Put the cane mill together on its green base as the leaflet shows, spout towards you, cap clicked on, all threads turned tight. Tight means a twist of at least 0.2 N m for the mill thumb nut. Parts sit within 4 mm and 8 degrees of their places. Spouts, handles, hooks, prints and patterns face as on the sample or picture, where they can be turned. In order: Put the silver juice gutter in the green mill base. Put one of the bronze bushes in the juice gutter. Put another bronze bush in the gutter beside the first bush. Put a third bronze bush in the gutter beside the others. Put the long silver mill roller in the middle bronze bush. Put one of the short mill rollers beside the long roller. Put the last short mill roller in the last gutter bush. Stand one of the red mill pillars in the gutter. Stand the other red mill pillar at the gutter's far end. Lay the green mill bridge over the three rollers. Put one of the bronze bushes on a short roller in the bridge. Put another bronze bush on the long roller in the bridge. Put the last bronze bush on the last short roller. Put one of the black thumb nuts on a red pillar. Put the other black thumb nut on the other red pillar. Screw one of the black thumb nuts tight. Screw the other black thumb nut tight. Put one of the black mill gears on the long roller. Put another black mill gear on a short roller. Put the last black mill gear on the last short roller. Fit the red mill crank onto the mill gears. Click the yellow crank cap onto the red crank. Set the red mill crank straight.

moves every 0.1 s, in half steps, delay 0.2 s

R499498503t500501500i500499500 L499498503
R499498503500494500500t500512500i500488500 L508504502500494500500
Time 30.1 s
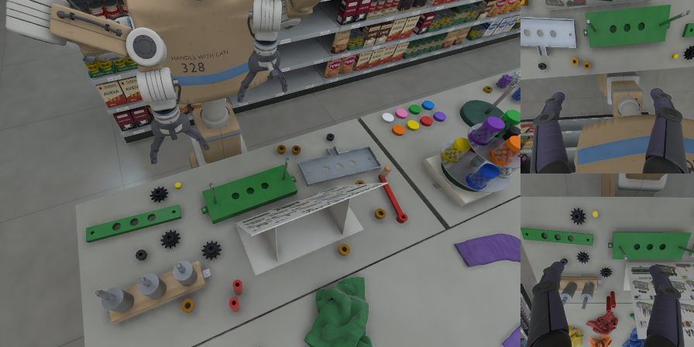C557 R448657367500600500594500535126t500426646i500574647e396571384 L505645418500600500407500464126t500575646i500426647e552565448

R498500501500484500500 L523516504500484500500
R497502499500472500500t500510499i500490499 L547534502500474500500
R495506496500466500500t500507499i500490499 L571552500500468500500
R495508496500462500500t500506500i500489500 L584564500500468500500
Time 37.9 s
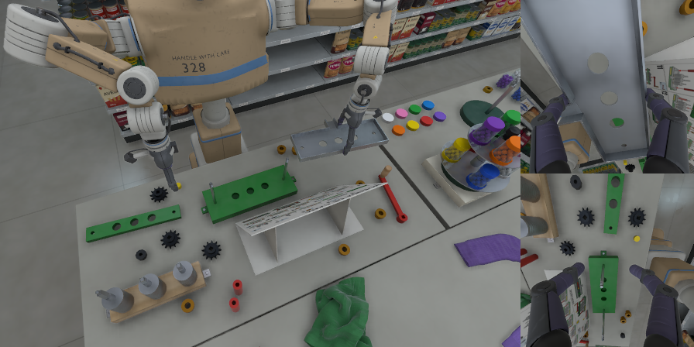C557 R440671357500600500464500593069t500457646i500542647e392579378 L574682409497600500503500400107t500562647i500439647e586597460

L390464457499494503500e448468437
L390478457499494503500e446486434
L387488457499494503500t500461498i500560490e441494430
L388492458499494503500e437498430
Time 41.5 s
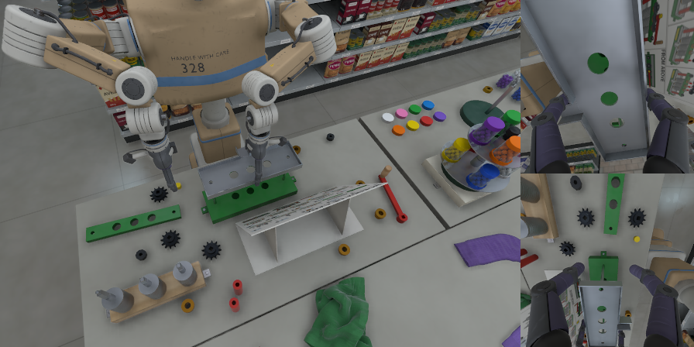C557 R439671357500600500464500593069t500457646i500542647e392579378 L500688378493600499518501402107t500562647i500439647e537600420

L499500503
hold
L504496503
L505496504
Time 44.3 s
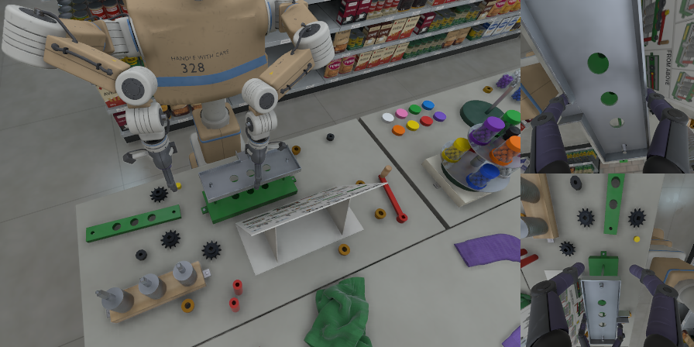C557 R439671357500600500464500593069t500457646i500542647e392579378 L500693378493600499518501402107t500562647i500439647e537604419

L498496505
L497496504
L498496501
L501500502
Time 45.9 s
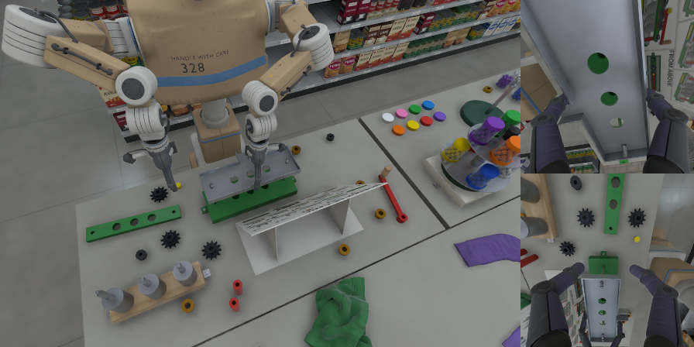C557 R439671357500600500464500593069t500457646i500542647e392579378 L500698378493600500518501402107t500562647i500439647e536608418

L500556504
L500556504
L502556504
L502556504
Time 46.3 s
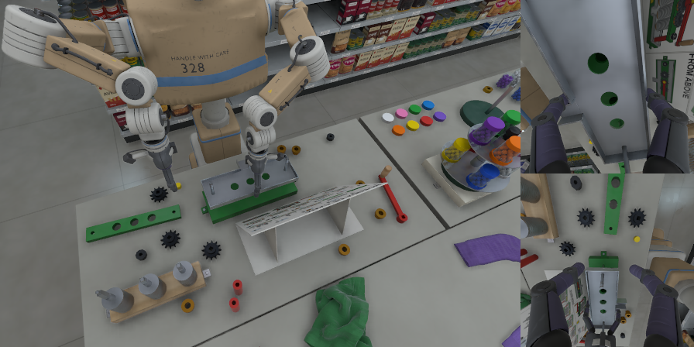C557 R439671357500600500464500593069t500457646i500542647e392579378 L500710378493600500518501402107t500562647i500439647e535616417

L502546504
L502534504
L502514504
hold
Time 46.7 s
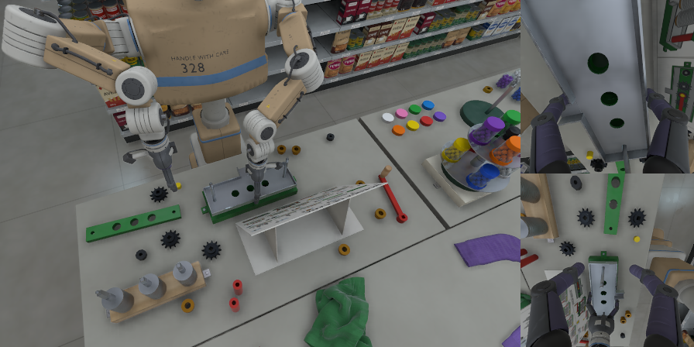C557 R439671357500600500464500593069t500457646i500542647e392579378 L500723378493600500518501402107t500562647i500439647e533624417

L499494503
hold
hold
L502498504t500470501i500546497
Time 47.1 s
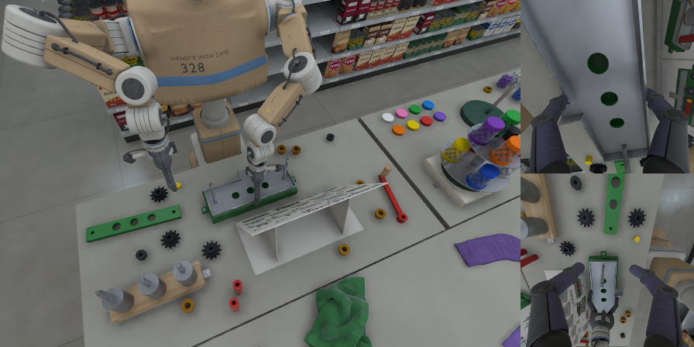C557 R439671357500600500464500593069t500457646i500542647e392579378 L500723378493600499518501402107t500562647i500439647e532624417

Lt500490502i500516502
Lt500501500i500499500
Lt500503500i500497500
Lt500504500i500496500
Lt500510500i500489500
Lt500509499i500488499
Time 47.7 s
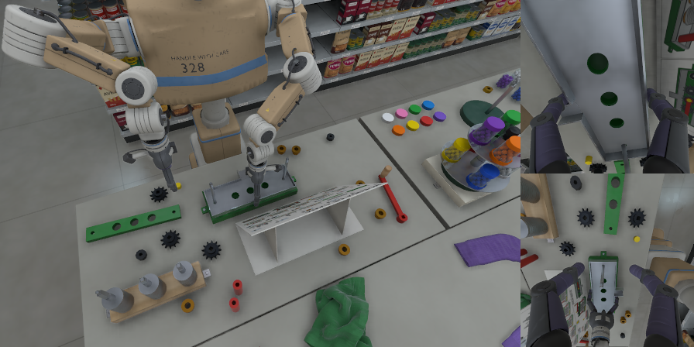C557 R439671357500600500464500593069t500457646i500542647e392579378 L500723378493600499518500402114t500566646i500435647e533624417

Li500494499
Lt500501500
Li500501500
hold
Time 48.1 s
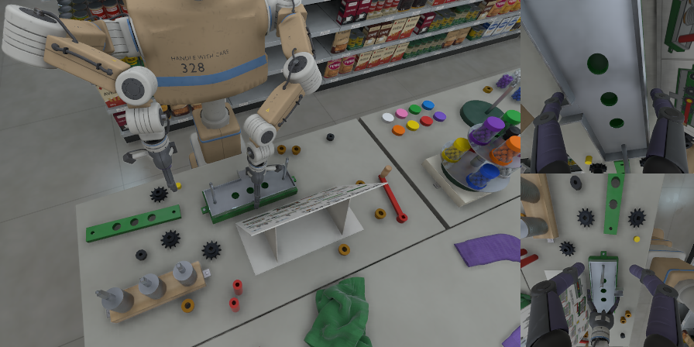C557 R439671357500600500464500593069t500457646i500542647e392579378 L500723378493600499518501402126t500575646i500425646e533624417

hold
R496502497498488501500e503510494 L500464504t500494500i500507500
R491506491497476504500 L502428504499502498500t500488500i500513501
R482516480497468504500e503520489 L507398505499506498500t500489500i500512500e513424502
R475524470497464506500e499528485 L513386507501510497500t500491500i500511500
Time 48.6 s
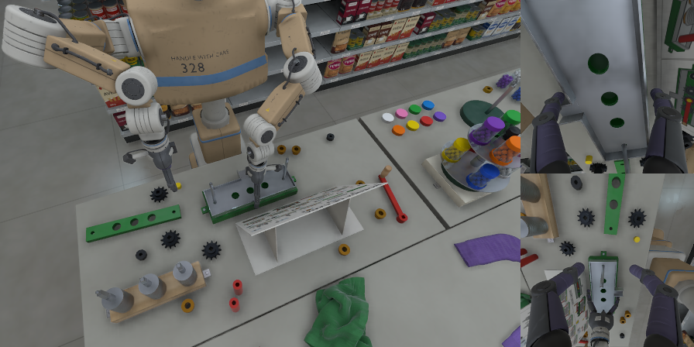C557 R439672356500600500459500591069t500457646i500542647e392580377 L500719378493600499517500402124t500571647i500430647e534620417

R468530463496460505500e494534481 L524384510502514495500t500493500i500511500
R465532460494458506500e491536480 L538384511502520492500t500495500i500511500
R464532458494460506500e490536482 L559400516501526490500t500495500i500511500
R464534458494460506500e491534484 L579416520501532490500t500494500i500511500
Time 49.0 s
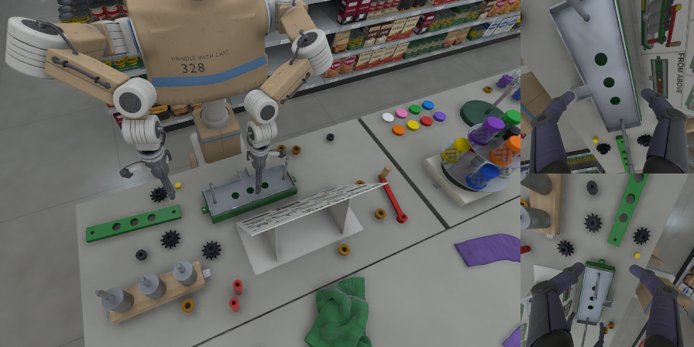C557 R433677349497600497437500578069t500457646i500542647e390585374 L503697379496600499510500400096t500558647i500445647e538602419

R464534458494460506500e488534486 L598446524500536488500t500492500i500511500
R465534457493460504500e484532488 L604472523500538488500t500492500i500512500
R463536457493460504500e479542486 L608496523499540489500t500492500i500505500
R463534457493460504500e474546487 L606508519499540489500t500492500i500505500
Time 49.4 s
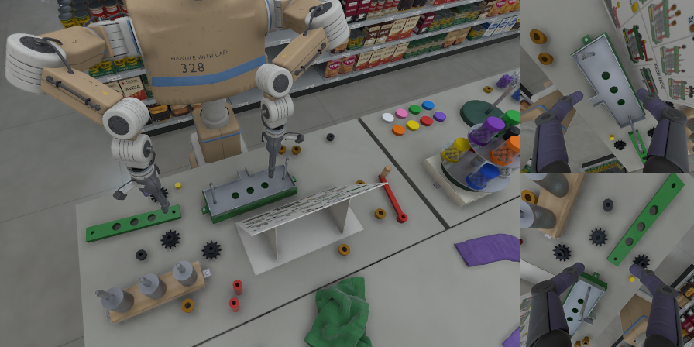C557 R426685340494600492418500557069t500457646i500542647e387592371 L520683383503600499487499401075t500550647i500458647e548591426

R461532458493458504500e474544489 L608518518497540490500t500492500i500504500
R462532459492458502500 L604522516497540490500t500492500e562516530
R466530464492460502500e477534496 L604528516495540491500t500497499i500507499e566532530
R470526466492462502500e477532496 L606532515495540491500t500486497i500522494e568540533
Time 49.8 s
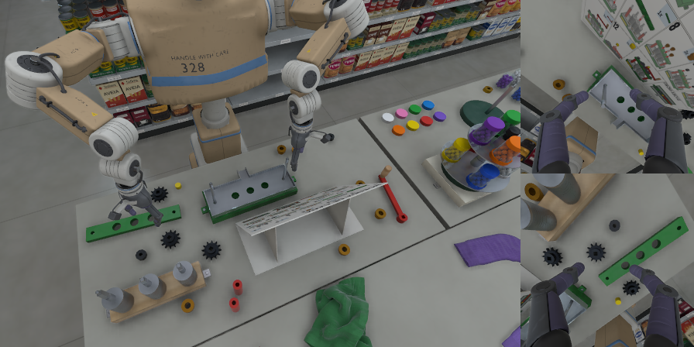C557 R417694329496599486404500528069t500457646i500542647e381600369 L544686386510599495456500410057t500539647i500465647e560590433

R478520476494464501500 L608534514494540489500t500496499i500505499e564538538
R482512485496470500500 L607534512492540490500t500500501i500493501e565544544
R492504493496482500500 L606536510490540490500t500504501e563548548
L606534506487538489500e562556555
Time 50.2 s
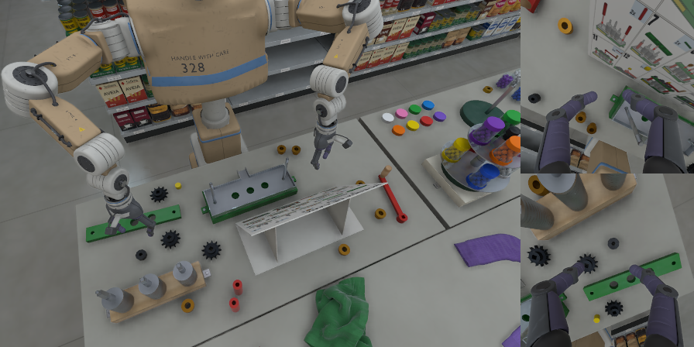C557 R412699323499598482400500503069t500457646i500542647e377605369 L566693389513598488433500426042t500532645i500474645e575598441

L608534505484536488500e555554559
L609536504482536487500e551556564
L604536503479534486500e543550566
L598536501474532487500e536546567
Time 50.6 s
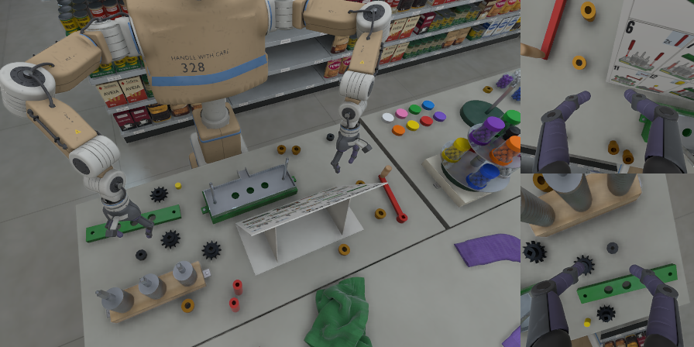C557 R412699323500598481400500500069t500457646i500542647e376605369 L585700389516596477418500443051t500534646i500467646e586608454

L574536503475528488500e526540552
L547526502480522493500e516532534
L522516502488514495500
hold
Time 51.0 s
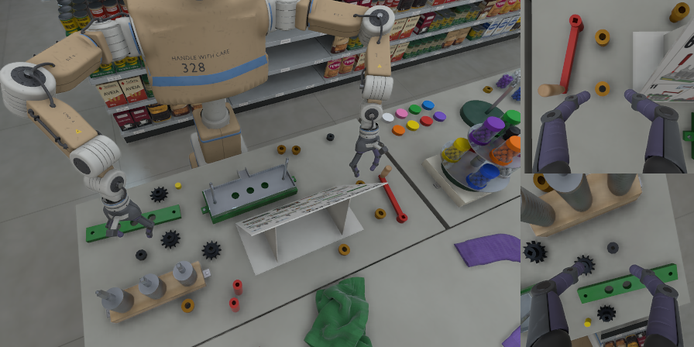C557 R412699323500598480400500500069t500457646i500542647e376604369 L604708389517590460408500461051t500534646i500466646e592616466

hold
hold
hold
hold
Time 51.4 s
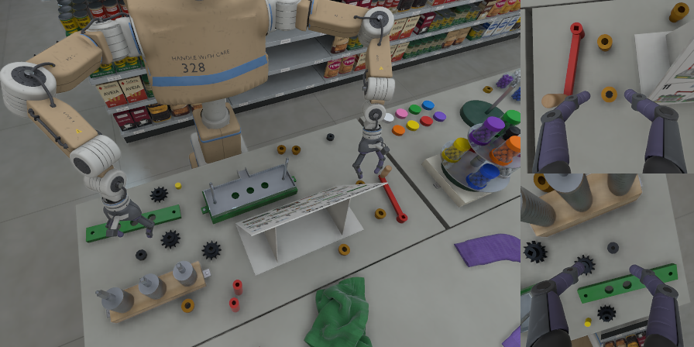C557 R412699323500598481400500500069t500457646i500542647e376605369 L605709389516588456406500465051t500534646i500466646e593617467

L496496500
L493496499
hold
hold
hold
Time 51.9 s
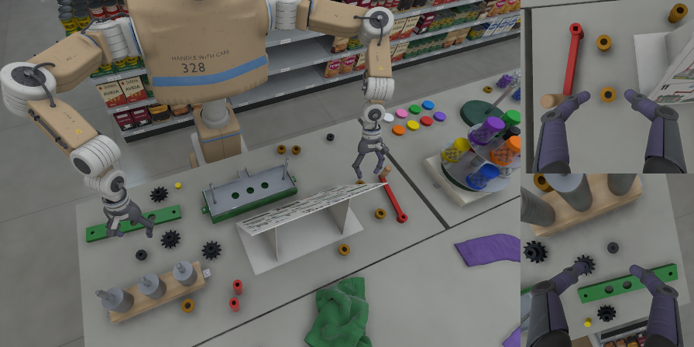C557 R412699323500598481400500500069t500457646i500542647e376605369 L605709388516588456406500465051t500534646i500466646e593617467

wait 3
L499516503
L499538503
L499552503
L498554501
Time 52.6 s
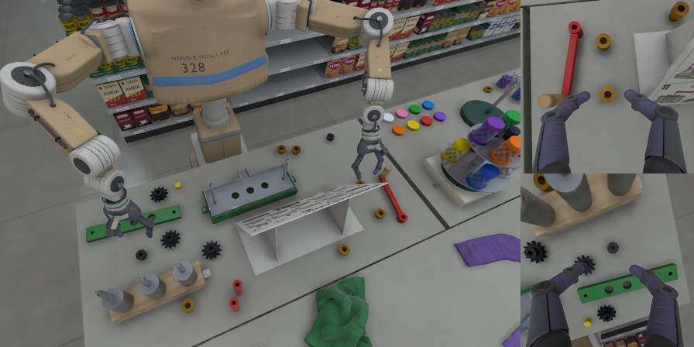C557 R412699323500598481400500501069t500457646i500542647e376605369 L605713389516588456406500465051t500534646i500466646e592619466

L499552503
L499548503
L499542503
L498532501
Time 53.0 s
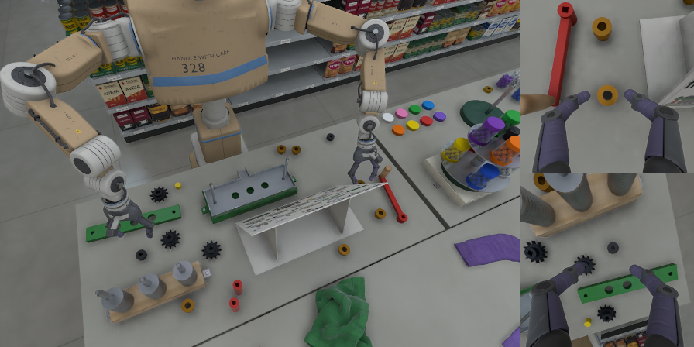C557 R412699323500598481400500500069t500457646i500542647e376605369 L605724389516589456406500465051t500534646i500466646e591626463

L498516501
hold
L497496504
hold
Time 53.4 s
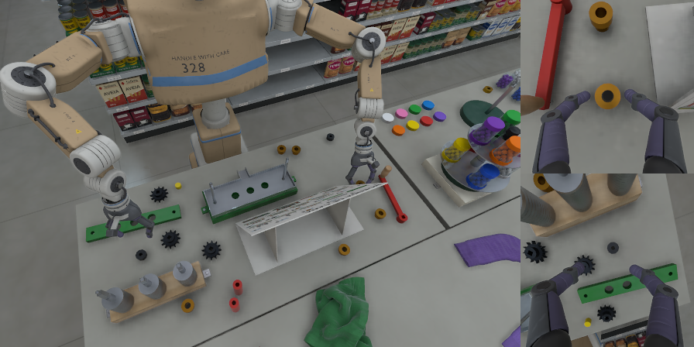C557 R412699323500598481400500500069t500457646i500542647e376605369 L605729388516588456406500465051t500534646i500466646e590629461

hold
Lt500494500i500506500
Lt500488500i500512500
Lt500488500
Lt500499500i500502500
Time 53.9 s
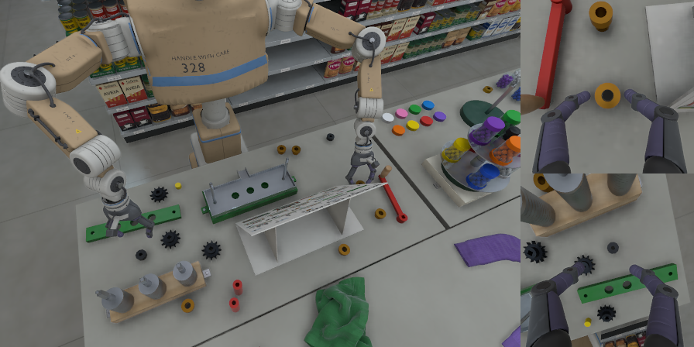C557 R412699323500598481400500500069t500457646i500542647e376605369 L605729389516588456406500465045t500531646i500469646e590629461

Lt500498498i500505498
Lt500494497i500511496
Lt500490497i500514496
hold
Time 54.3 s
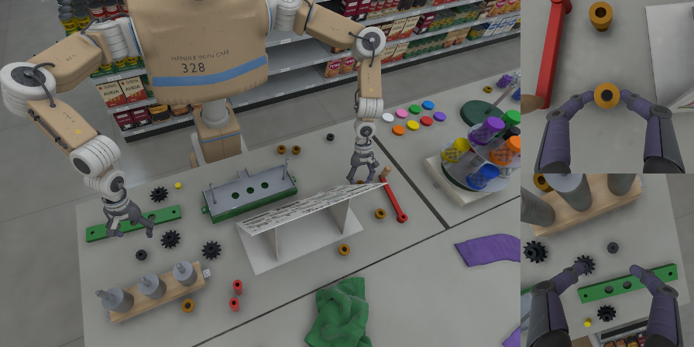C557 R412699323500598481400500500069t500457646i500542647e376605369 L605729389516588456406500465035t500526646i500475646e590629461

Lt500489497i500514496
hold
Li500515496
L498490501
L496464502500502500500
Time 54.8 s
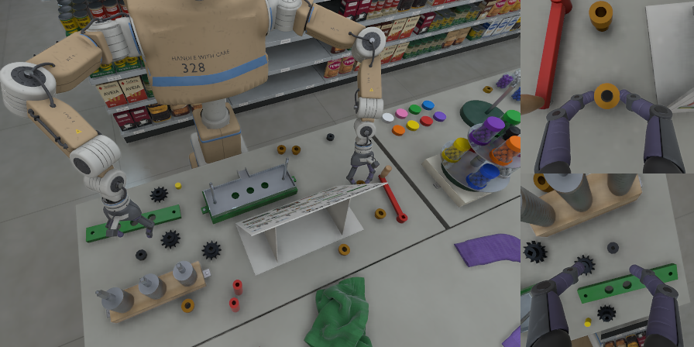C557 R412699323500598481400500500069t500457646i500542647e376605369 L605729389516588456406500465032t500525645i500476646e590629461

L491430505503504501500
L481402508505508502500
L466390509511512503500
L445394507516514505500
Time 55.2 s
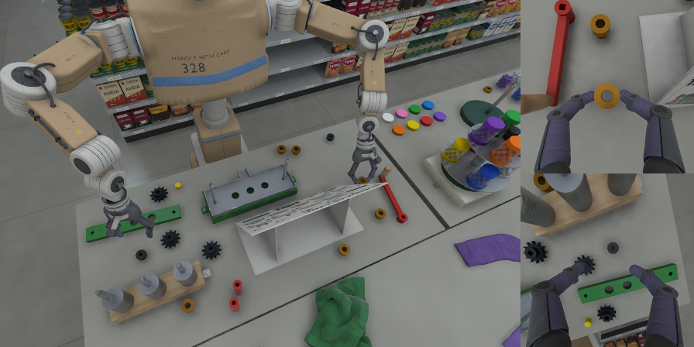C557 R412699323500598481400500501069t500457646i500542647e376605369 L603715390514590458405500469032t500525645i500476646e592622465

L425408505522516506500
L405426497523518505500
L394446490523520504500e463450432
L387466480520522503500e454462420
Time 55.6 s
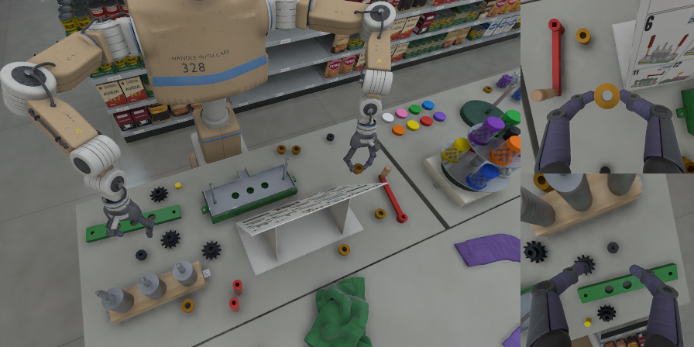C557 R412699323500598481400500500069t500457646i500542647e376605369 L587698390506595469402500480032t500525645i500476646e591610462

L383478473514522501500
L384490467507520501500
L385498465503522501500
L386504462498522501500
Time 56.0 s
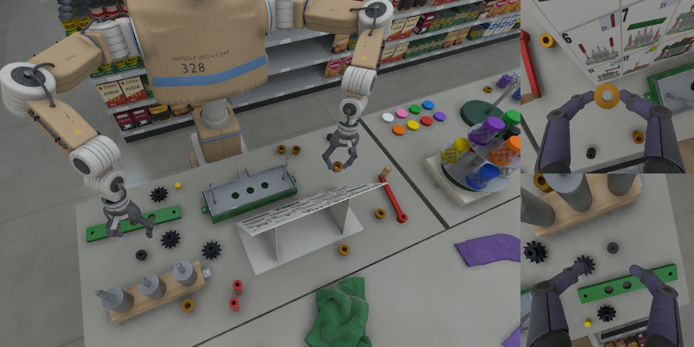C557 R412699322500598481400500501069t500457646i500542647e376605369 L567695385502597476400501493032t500525645i500476646e582604448

L387508464494522501500
L388512466489522501500
L390514466487522500500
L390518469483520502500
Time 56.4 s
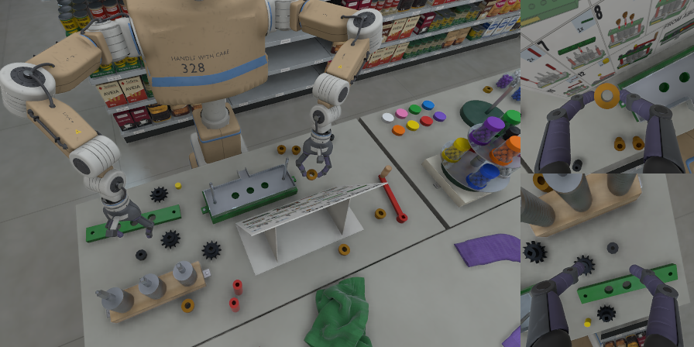C557 R412699322500598481400500501069t500457646i500542647e376605369 L544697376498596473400501509032t500525645i500476646e572606436

L390522474481520503500
L391524480481522506500
L389526485481522506500
L389528492481522506500
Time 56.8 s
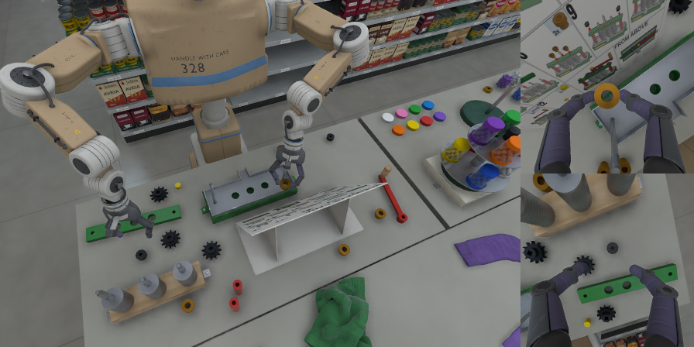C557 R412699322500598481400500501069t500457646i500542647e376605369 L518703369491592461403501525032t500524645i500476646e563611428

L391530500479522507500
L390536512479522507500e461546478
L397540520480522509500e462550484
L416542525484522509500
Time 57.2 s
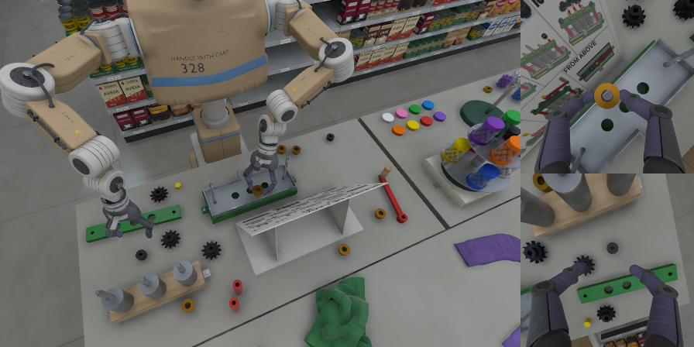C557 R412699322500598481400500501069t500457646i500542647e376605369 L498709368482586452407501538032t500524645i500476646e554620423

L438540525488520507500
L468526517493512504500
L489510508
hold
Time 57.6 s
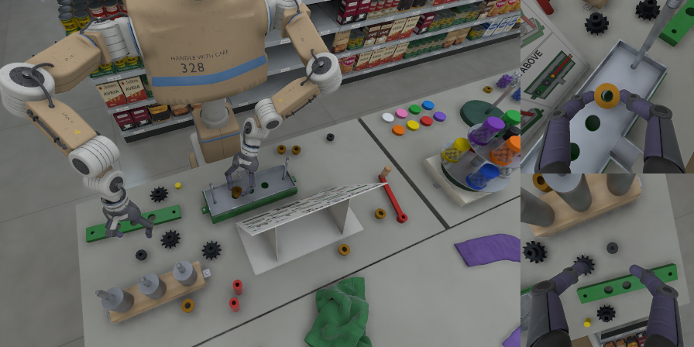C557 R412699322500598481400500500069t500457646i500542647e376604369 L484717372472581448413501549032t500524645i500476646e549628421

hold
hold
hold
L505496504
L507498505
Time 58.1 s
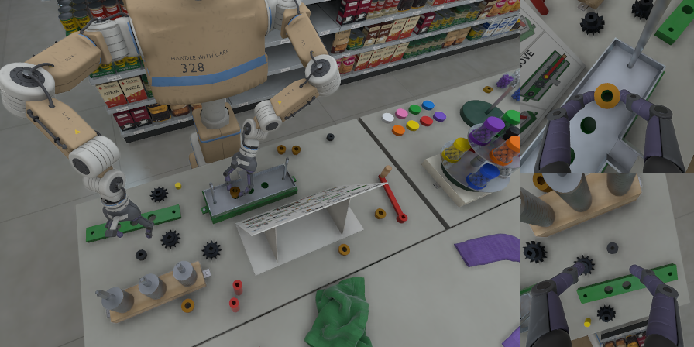C557 R412699322500598481400500500069t500457646i500542647e376604369 L483717372472581448413501549032t500524645i500476646e549629421

hold
hold
hold
hold
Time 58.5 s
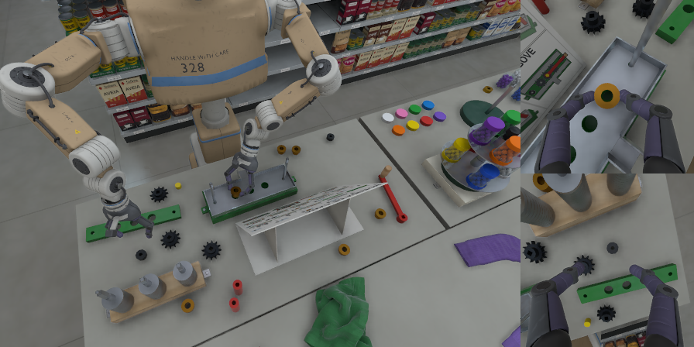C557 R412699322500598481400500500069t500457646i500542647e376604369 L484717372472581448413501549032t500524645i500476646e550629422

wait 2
L499502503
L498508501502500499500
L499510503
L502508504502500499500
L504504507
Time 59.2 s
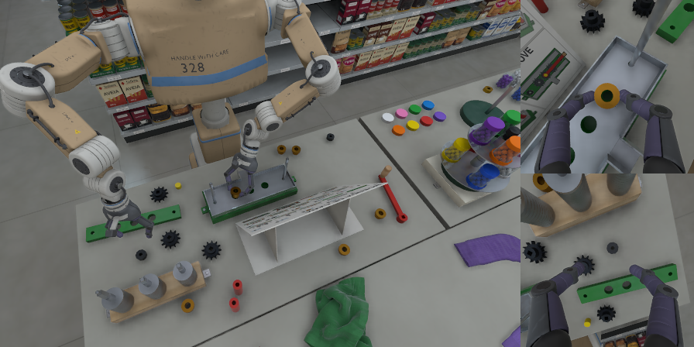C557 R412699322500598481400500501069t500457646i500542647e376604369 L484719372472581449413501550032t500524645i500476646e549630421

L505500509
L503498505505500497500
L499500498511500494500
L497498495516500491500
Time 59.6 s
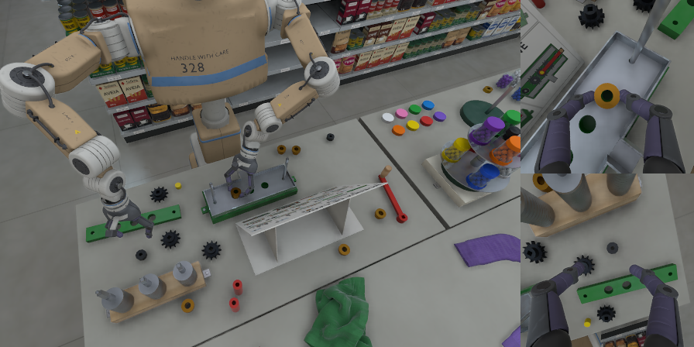C557 R412699322500598481400500501069t500457646i500542647e376604369 L484720373472582450413501550032t500525645i500476646e548630421

L499498498515500490500
L501498502511500492500
L501498506507500496500
L500498504504500498500
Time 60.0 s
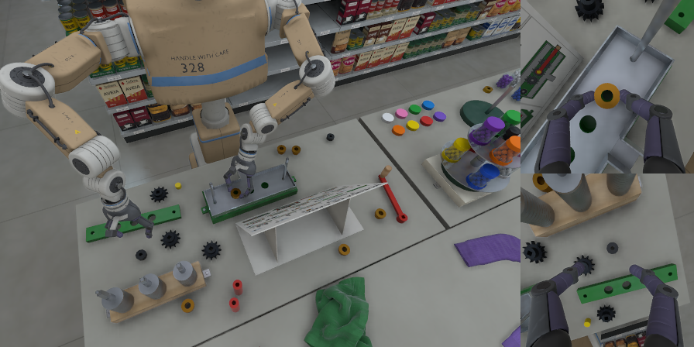C557 R412699322500598481400500501069t500457646i500542647e376604369 L484721372478588459413501550032t500525645i500476646e543628419

L498498501
L499498498
L501498497
hold
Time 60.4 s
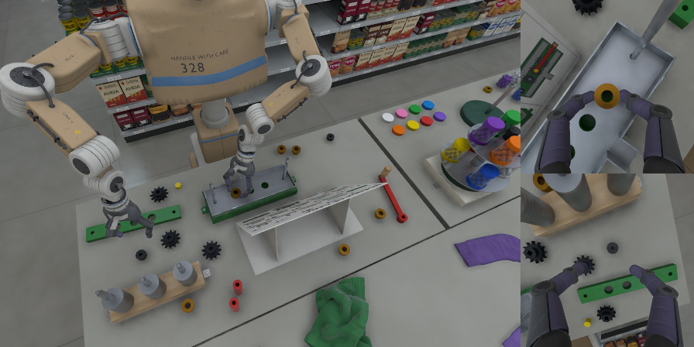C557 R412699323500598481400500500069t500457646i500542647e376604369 L484721372478589460413501550032t500524645i500476646e541628419

L505498502
L506498506
L504498507
hold
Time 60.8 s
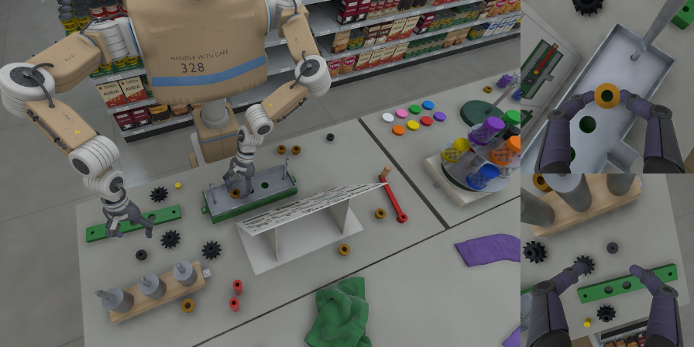C557 R412699322500598481400500500069t500457646i500542647e376604369 L484721372478589460413501550032t500525645i500476646e542628419

L501498502
L501498502
hold
hold
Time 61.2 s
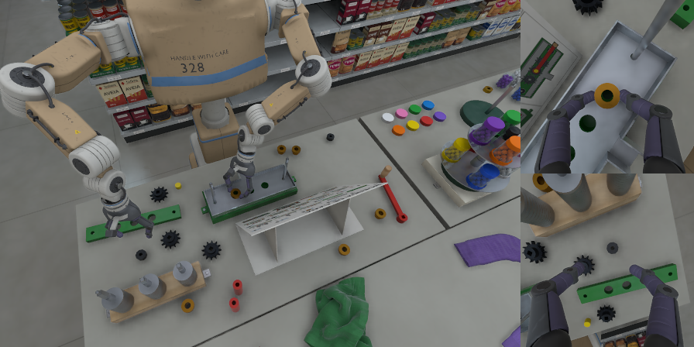C557 R412699322500598481400500500069t500457646i500542647e376604369 L484721372478589460413501550032t500525645i500476646e542628419

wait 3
L501502502
L502504504
L502504504
hold
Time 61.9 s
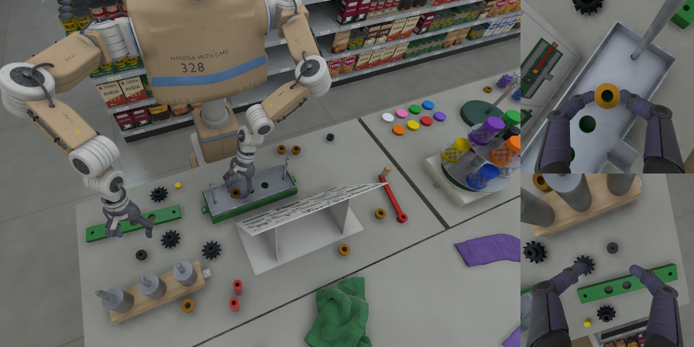C557 R412699322500598481400500500069t500457646i500542647e376604369 L484722372478589460413501550032t500525645i500476646e541628419

hold
Lt500493499i500511497
Lt500498499i500504499
Lt500501500i500499500
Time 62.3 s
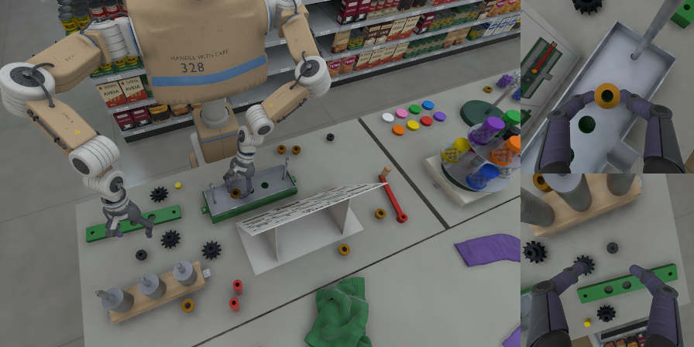C557 R412699322500598481400500500069t500457646i500542647e376604369 L484722372478589460413501550032t500525646i500476646e541628419

Lt500502499i500496500
Lt500504500i500495500
hold
hold
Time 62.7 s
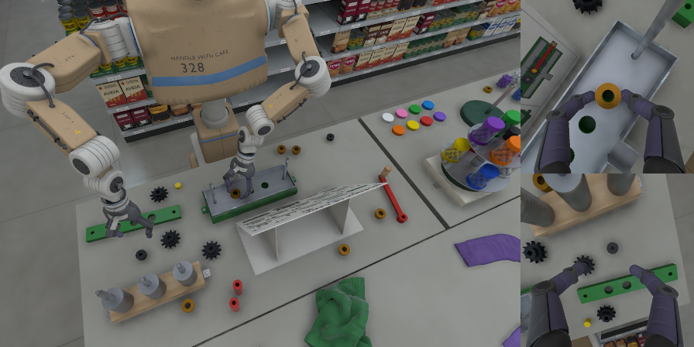C557 R412699322500598481400500500069t500457646i500542647e376604369 L484722372478589460413501550038t500528645i500473646e541628419

hold
Lt500502500
L499486503
L499474503501500502500t500502500
L501470502i500499500
L501476502t500501501i500498501
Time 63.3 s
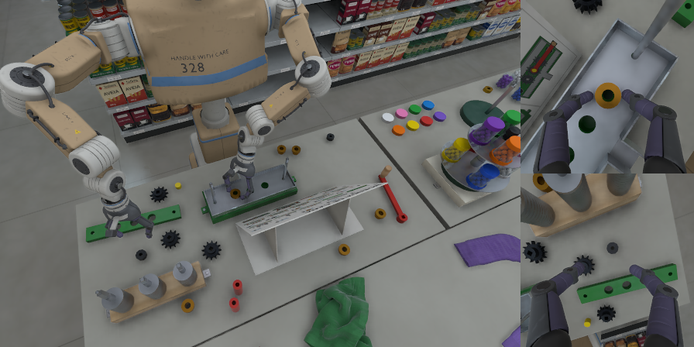C557 R412699322500598481400500500069t500457646i500542647e376604369 L484721372478589460413501550043t500531645i500471646e542627419

L499484503
hold
hold
hold
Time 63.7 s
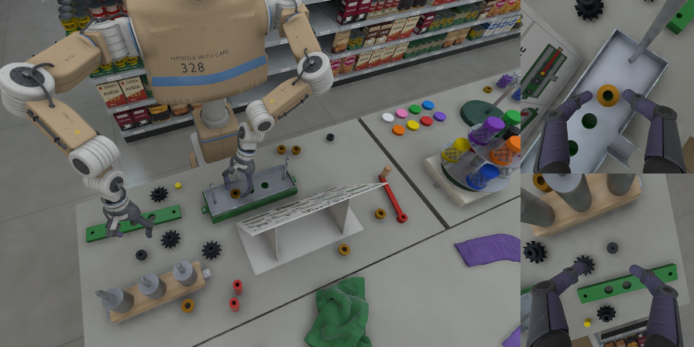C557 R412699322500598481400500501069t500457646i500542647e376604369 L484717372478589461413500550046t500532646i500469647e542625419

Lt500490500i500510500
Lt500483501i500523500
Lt500483501
Lt500486499
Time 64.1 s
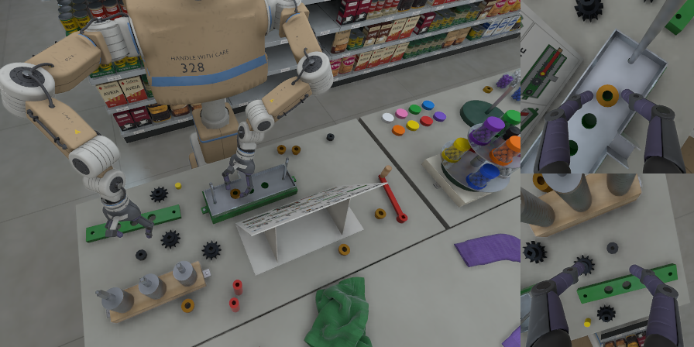C557 R412699322500598481400500501069t500457646i500542647e376604369 L483717372478589461413500550028t500523647i500478647e542625419

hold
hold
Lt500498500
hold
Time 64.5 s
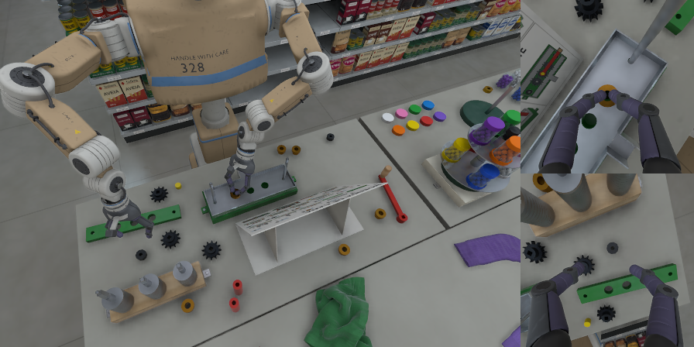C557 R412699322500598481400500500069t500457646i500542647e376604369 L483717372478589461413500550000t500509646i500492647e542625419

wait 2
L502502504
L502508504
L502512504
L502514504
L502518504t500501500i500498501
